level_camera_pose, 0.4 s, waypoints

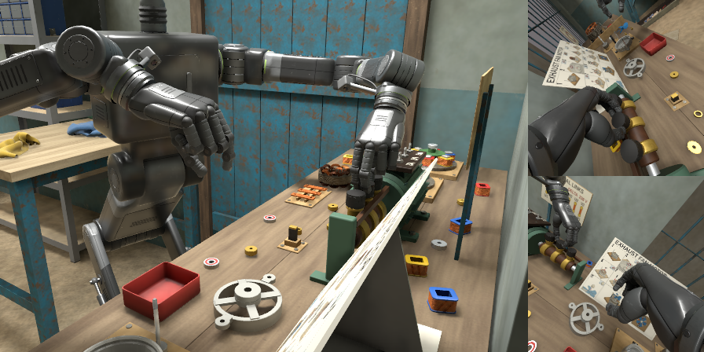R -73 174 568, 34 94 3, 89 -31 -34, 15, tips 15 26 124, 15 68 125, 6 43 74, -10 41 66, -21 39 60. L 195 254 724, 0 100 1, 50 0 86, 25, tips 15 -27 124, 24 -68 125, 7 -67 125, -10 -40 61, -21 -39 56. Camera 414, 0 32 95, 100 -1 0
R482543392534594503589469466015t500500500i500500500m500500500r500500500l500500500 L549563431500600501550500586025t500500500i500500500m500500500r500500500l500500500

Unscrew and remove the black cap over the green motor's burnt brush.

R482544392534594503589469466015t501500501 L549563431500600501482499598010t502481495i499510498m500510497r500500497l500499498
